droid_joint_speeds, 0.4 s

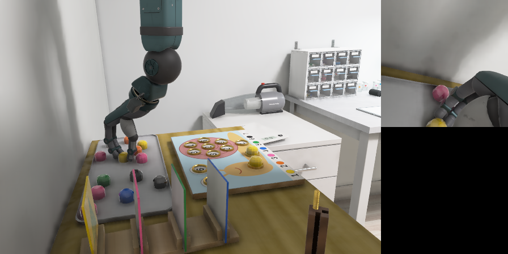R joints 26 88 89 -35 0, 532 -212 822, 2 -1 -100, 90 -44 2, 21, tips 15 27 125, 21 65 125, 4 63 126. Torso joints 919. Camera 323 413 1085, 7 -95 -30, -100 -7 -4

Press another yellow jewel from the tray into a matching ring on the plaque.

[0.01, -0.05, 0.07, -0.01, 0.00, 0.95, 0.001, 0.020, -0.008, -0.002, -0.008, -0.004, 0.001, -0.002, -0.004, 0.000]
